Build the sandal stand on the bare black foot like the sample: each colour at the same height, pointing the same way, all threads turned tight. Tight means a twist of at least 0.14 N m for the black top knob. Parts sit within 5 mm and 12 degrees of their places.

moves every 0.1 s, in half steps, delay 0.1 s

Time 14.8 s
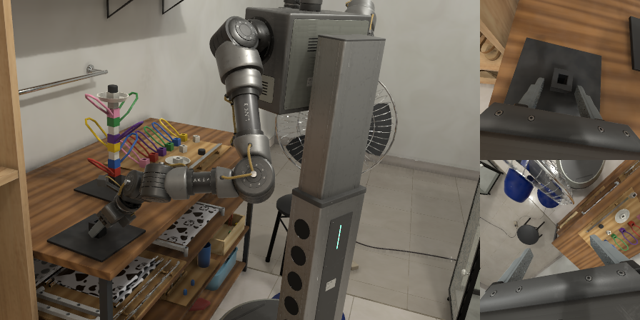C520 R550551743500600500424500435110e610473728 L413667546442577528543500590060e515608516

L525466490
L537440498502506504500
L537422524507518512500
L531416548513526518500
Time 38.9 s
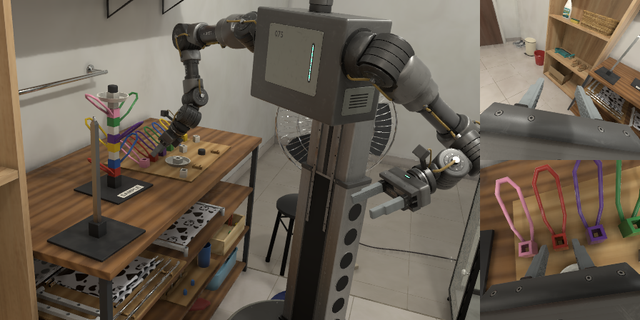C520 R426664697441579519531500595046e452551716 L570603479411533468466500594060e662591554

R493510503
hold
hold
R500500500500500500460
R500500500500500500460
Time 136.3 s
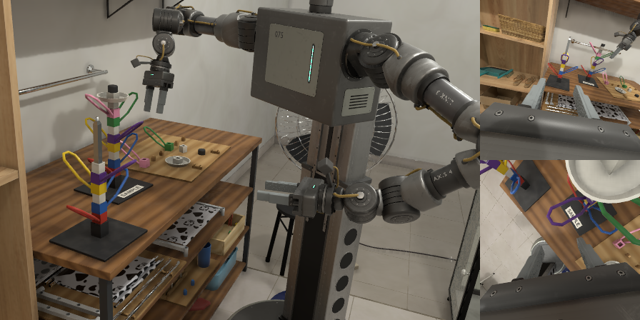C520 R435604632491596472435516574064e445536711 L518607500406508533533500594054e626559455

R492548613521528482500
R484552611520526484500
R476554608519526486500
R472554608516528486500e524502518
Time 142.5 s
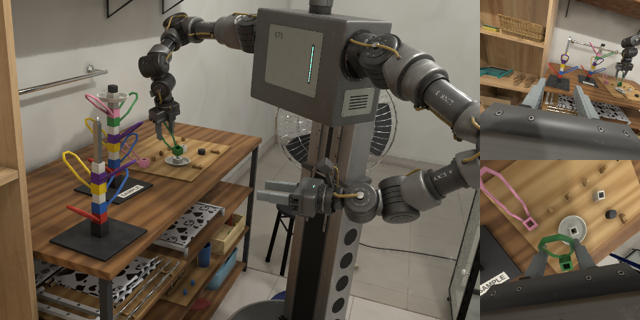C520 R438639681500595531566476572048e443544710 L518607500406508533533500594054e626559455

R524490432504520512500e429486407
R530484408504526519500e408482358
R531480399505530522500e407480322
R530476398504532524500e419472299
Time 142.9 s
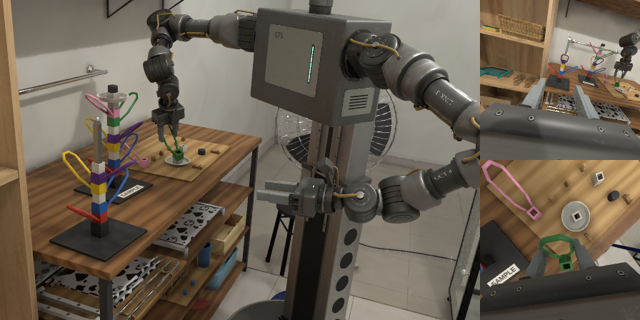C520 R443637668495594534576481562048e430541691 L518607500406508533533500594054e626559455

R526470400501532524500e442460285
R520462399501530524500e469442285
R512452399499530521500e497428308 L502498501
R507444400496528517500e517412347
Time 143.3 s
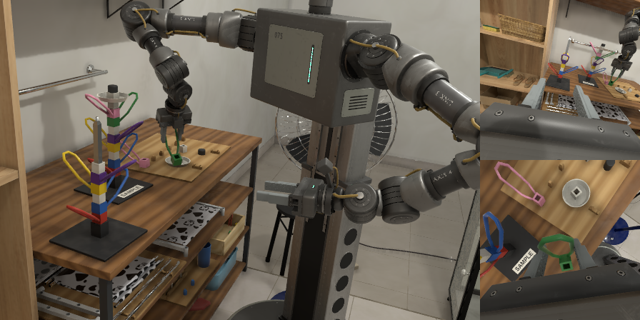C520 R448631647487592537590495544048e417533649 L518607500406508533533500594054e626559455

R500438403494526513500
R494434406492524509500
R487428409490524508500
R484426414490522505500
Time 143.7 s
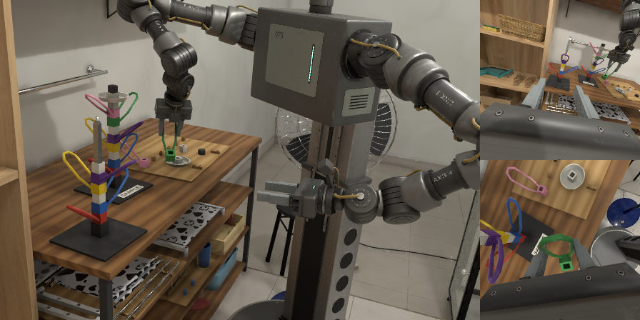C520 R448619627484591537596506527048e421515625 L518607499406508533533500594054e626559455

R480422416487522501500
R475420420486522500500e527422522
R471418422483522501500
R471418427483522501500
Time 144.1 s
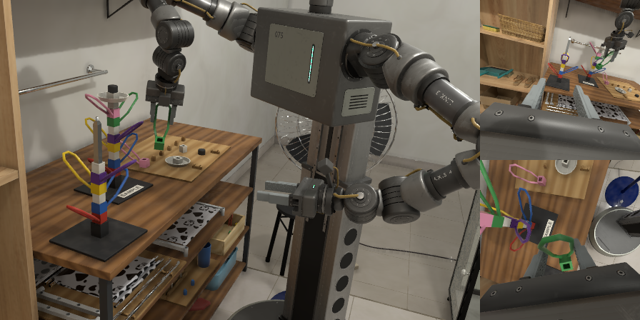C520 R444603609488594532599510510048e426498626 L518607500406508533533500594054e626559455

R467414429480524502500
R463414431478524500500
R460416432477524499500
R457420430475526498500e519466526
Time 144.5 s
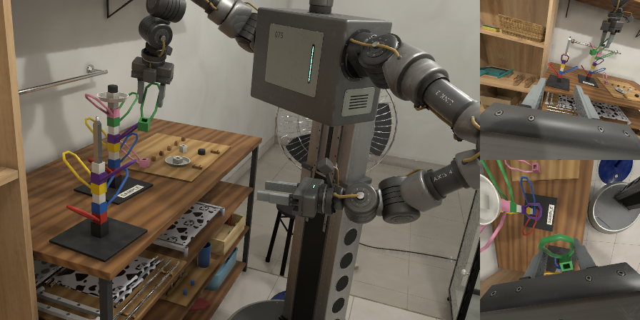C520 R437585595492598520599510492048e431487633 L518607500406508533533500594054e626559455

R451426424474526500500
R449436416474526500500
R451456409478526498500
R454476412481524497500
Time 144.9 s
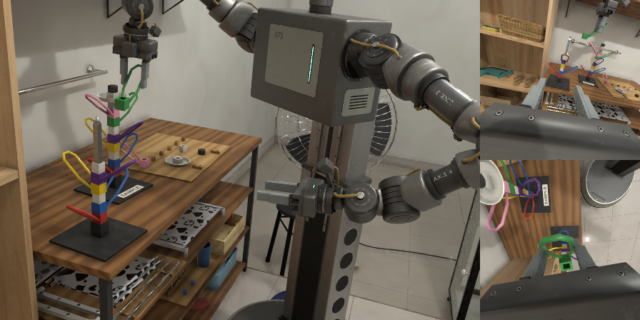C520 R428570579495600504596506473048e434482635 L518607500406508533533500594054e626559455

R463494424488518497500
R475504446492512497500
R489506472496506500500
hold
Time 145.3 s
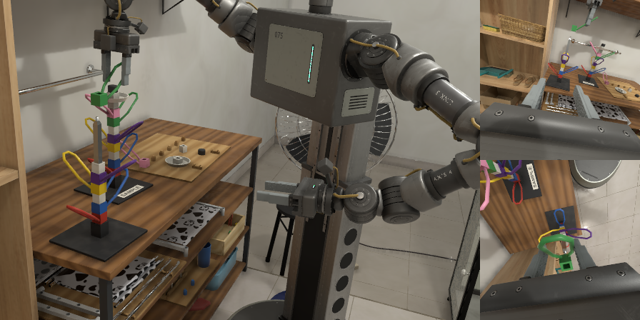C520 R420567564498600495591500460048e434485627 L518607499406508533533500594054e626559455

hold
hold
R499518502e498504499
R498534503501502498500
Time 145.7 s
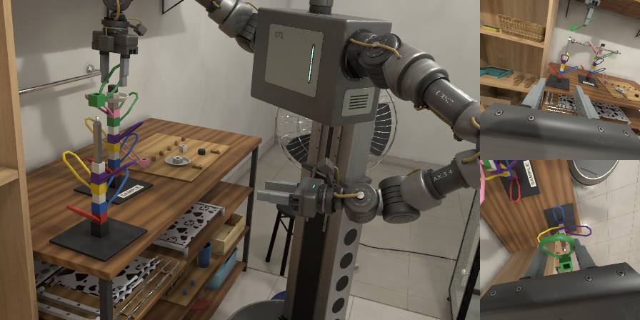C520 R420567563497600494591500459048e433485627 L518607500406508533533500594054e626559455

R498542503
R498540503
R499544502
R502550501
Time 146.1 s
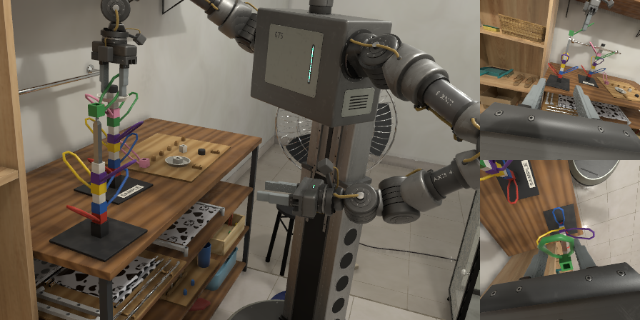C520 R420575563498600495591500458048e431489626 L518607500406508533533500594054e626559455

R502568501
R500588500e480548487
R500598500e480554483
R499596502e482554484
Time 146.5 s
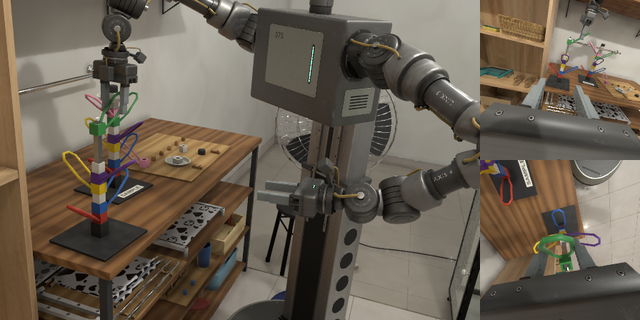C520 R420589563498600494591500458048e427497625 L518607500406508533533500594054e626559455

R499576502e484548488
R499550502
R502524501
R502508501
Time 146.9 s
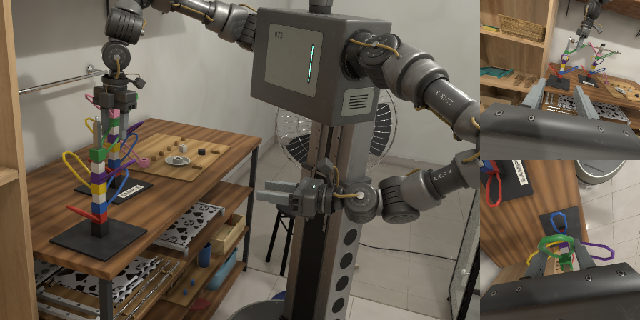C520 R420605563498600495591500458048e424507622 L518607500406508533533500594054e626559455

hold
hold
hold
R500500500500500500516
